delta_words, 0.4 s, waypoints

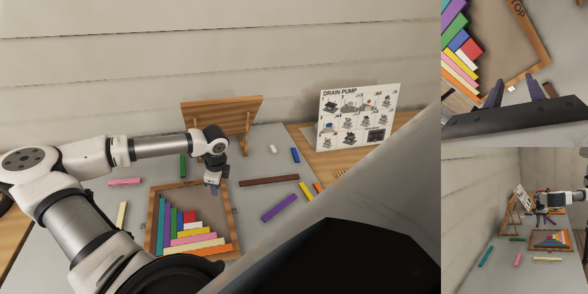R -15 562 334, 0 100 -5, 23 4 97, 46. Base. Camera 660, 0 73 68, 100 0 0

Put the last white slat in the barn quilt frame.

R right 116 away 89 tipaway 5 cw 24 tipleft 1
